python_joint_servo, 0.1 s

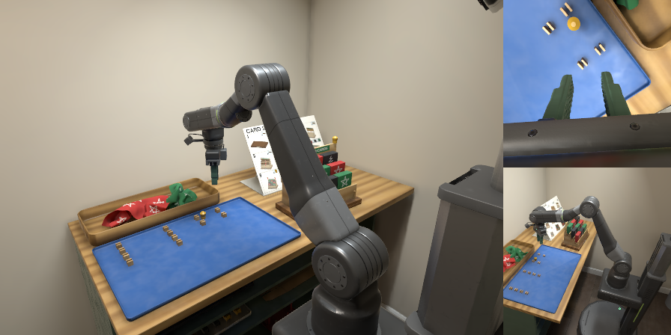R joints -2 46 58 1 75 -52, 677 -43 154, 1 2 -100, 81 -59 0, 31. Torso joints 403. Base. Camera -268 495 618, 75 -56 -36, -60 -80 -2
arm.servo_j([-0.030, 0.803, 1.021, 0.017, 1.301, -0.915])
arm.gripper.move(0.031)
torso.move(0.403)
base.move(0.000, 0.000, 0.000)

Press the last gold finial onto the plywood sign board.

arm.servo_j([-0.094, 0.874, 1.019, 0.009, 1.243, -0.930])
